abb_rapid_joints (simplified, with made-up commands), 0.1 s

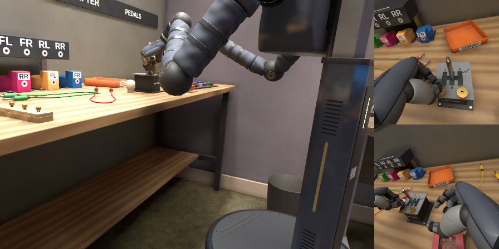R joints 39 14 -29 89 70 -66 28, 563 43 893, -33 75 -58, 91 41 0, 17, tips 15 25 125, 15 69 125, 6 44 74, -10 40 66, -21 39 60. L joints 23 24 -26 123 -1 -107 83, 525 213 838, 27 -22 -94, -63 -77 0, 0, tips 26 -56 116, 16 -55 124, 7 -45 63, -10 -42 56, -22 -42 51. Torso joints 608. Base. Camera -367 846 882, 71 -67 -22, -68 -73 7
T_ROB_R: MoveAbsJ [39.1,14.0,-29.1,89.1,70.3,-65.9,28.2], v10, fine, tool0;
T_ROB_R: g_MoveTo 16.8;
T_ROB_R: Set_thumb [14.7,24.5,124.6];
T_ROB_R: Set_index [15.4,68.8,125.1];
T_ROB_R: Set_middle [6.1,43.8,74.4];
T_ROB_R: Set_ring [-9.8,40.1,66.0];
T_ROB_R: Set_little [-21.3,39.0,59.5];
T_ROB_L: MoveAbsJ [23.5,24.4,-26.1,123.1,-0.5,-107.0,82.8], v10, fine, tool0;
T_ROB_L: g_MoveTo 0.0;
T_ROB_L: Set_thumb [25.5,-56.0,115.8];
T_ROB_L: Set_index [16.4,-55.3,123.6];
T_ROB_L: Set_middle [6.6,-44.7,62.9];
T_ROB_L: Set_ring [-10.1,-42.4,56.2];
T_ROB_L: Set_little [-21.9,-41.7,51.2];
Set_torso [608.3];
Set_base [0.0,0.0,0.0];

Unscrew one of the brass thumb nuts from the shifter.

T_ROB_R: MoveAbsJ [38.9,14.2,-29.0,89.4,70.4,-66.0,28.2], v20, fine, tool0;
T_ROB_R: g_MoveTo 16.6;
T_ROB_R: Set_index [14.5,69.2,125.6];
T_ROB_R: Set_middle [6.0,43.7,74.4];
T_ROB_R: Set_ring [-9.9,40.2,65.7];
T_ROB_R: Set_little [-21.5,39.0,59.8];
T_ROB_L: MoveAbsJ [23.7,24.0,-26.7,123.5,-0.5,-107.9,82.6], v40, fine, tool0;
T_ROB_L: Set_thumb [19.9,-67.1,108.9];
T_ROB_L: Set_index [22.5,-25.9,107.2];
T_ROB_L: Set_middle [6.5,-44.6,63.2];
T_ROB_L: Set_ring [-10.2,-42.5,55.9];
T_ROB_L: Set_little [-21.2,-41.1,51.2];
